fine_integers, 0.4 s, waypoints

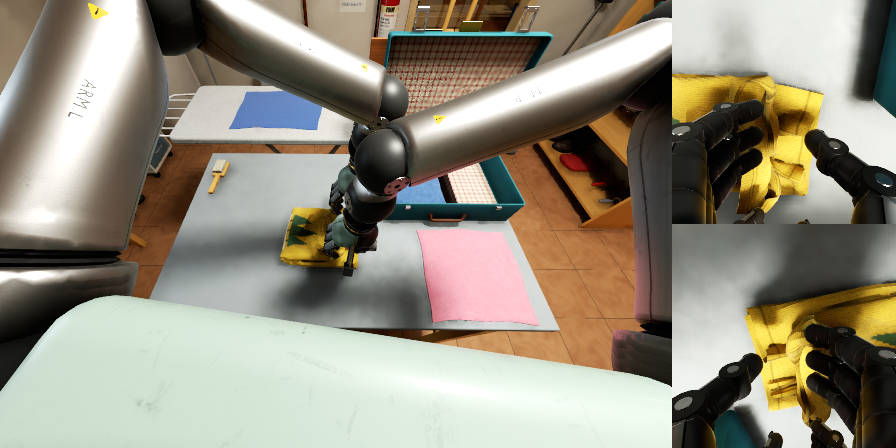R 365 15 81, 11 12 -99, -2 99 12, 34, tips 0 -27 145, 23 25 147, 0 25 146, -23 25 147. L 487 23 81, -1 12 -99, 3 -99 -12, 33, tips 0 26 145, 23 -25 147, 0 -25 147, -23 -25 147. Base. Head 8 58. Camera 123 9 577, 52 7 -85, 14 -99 0
36470,1517,8064,-143,30251,1781,3413,0,-2653,14521,2303,2497,14676,0,2531,14649,-2303,2536,14660,48692,2323,8087,-30164,-431,145,3307,0,2620,14528,2303,-2492,14696,0,-2458,14659,-2303,-2474,14707,0,0,0,1400,10135

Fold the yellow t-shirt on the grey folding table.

36309,2123,10058,-319,30712,74,3474,0,-2688,14518,2303,2493,14670,0,2512,14643,-2303,2518,14654,48855,2923,9988,-31172,-449,79,3548,0,2785,14527,2303,-2563,14693,0,-2487,14654,-2303,-2497,14702,-2,7,-3,1393,10131
